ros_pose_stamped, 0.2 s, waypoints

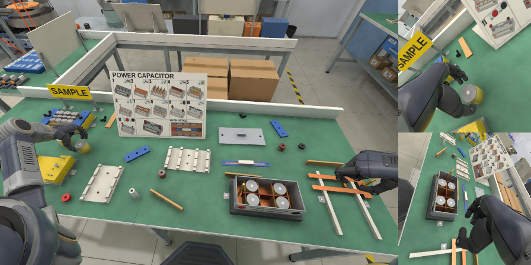R 332 -377 208, 0 0 -100, 41 91 0, 13, tips 17 27 106, 17 66 108, 6 44 74, -10 40 66, -22 40 59. L 480 573 59, 0 0 -100, -100 0 0, 54, tips 15 -12 125, 23 -82 126, 6 -81 125, -10 -40 66, -21 -39 60. Base. Head 6 50. Camera 109 9 646, 64 7 -77, 11 -99 0
right_pose: {position: {x: 0.3320, y: -0.3768, z: 0.2080}, orientation: {x: 0.212, y: 0.977, z: 0.000, w: 0.001}}
right_gripper: {position: 0.0126}
right_thumb: {thumb_x: 0.0173, thumb_y: 0.0274, thumb_z: 0.1063}
right_index: {index_x: 0.0173, index_y: 0.0664, index_z: 0.1077}
right_middle: {middle_x: 0.0064, middle_y: 0.0435, middle_z: 0.0740}
right_ring: {ring_x: -0.0097, ring_y: 0.0402, ring_z: 0.0660}
right_little: {little_x: -0.0215, little_y: 0.0395, little_z: 0.0591}
left_pose: {position: {x: 0.4804, y: 0.5730, z: 0.0587}, orientation: {x: 0.709, y: -0.705, z: 0.000, w: 0.000}}
left_gripper: {position: 0.0544}
left_thumb: {thumb_x: 0.0153, thumb_y: -0.0121, thumb_z: 0.1245}
left_index: {index_x: 0.0234, index_y: -0.0816, index_z: 0.1257}
left_middle: {middle_x: 0.0062, middle_y: -0.0813, middle_z: 0.1253}
left_ring: {ring_x: -0.0100, ring_y: -0.0400, ring_z: 0.0659}
left_little: {little_x: -0.0215, little_y: -0.0387, little_z: 0.0597}
base: {forward: 0.0000, left: 0.0000, turn_left: 0.000}
head: {pan: 0.110, tilt: 0.874}

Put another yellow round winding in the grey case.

right_pose: {position: {x: 0.3321, y: -0.3767, z: 0.2081}, orientation: {x: 0.212, y: 0.977, z: 0.000, w: 0.001}}
right_gripper: {position: 0.0128}
right_thumb: {thumb_x: 0.0178, thumb_y: 0.0271, thumb_z: 0.1065}
right_index: {index_x: 0.0178, index_y: 0.0661, index_z: 0.1075}
right_middle: {middle_x: 0.0064, middle_y: 0.0437, middle_z: 0.0738}
right_ring: {ring_x: -0.0098, ring_y: 0.0402, ring_z: 0.0653}
right_little: {little_x: -0.0214, little_y: 0.0395, little_z: 0.0591}
left_pose: {position: {x: 0.4798, y: 0.5731, z: 0.0500}, orientation: {x: 0.708, y: -0.706, z: 0.000, w: -0.001}}
left_gripper: {position: 0.0473}
left_thumb: {thumb_x: 0.0153, thumb_y: -0.0159, thumb_z: 0.1245}
left_index: {index_x: 0.0234, index_y: -0.0772, index_z: 0.1257}
left_middle: {middle_x: 0.0062, middle_y: -0.0764, middle_z: 0.1253}
left_ring: {ring_x: -0.0101, ring_y: -0.0407, ring_z: 0.0653}
left_little: {little_x: -0.0210, little_y: -0.0392, little_z: 0.0593}
base: {forward: 0.0001, left: -0.0001, turn_left: 0.000}
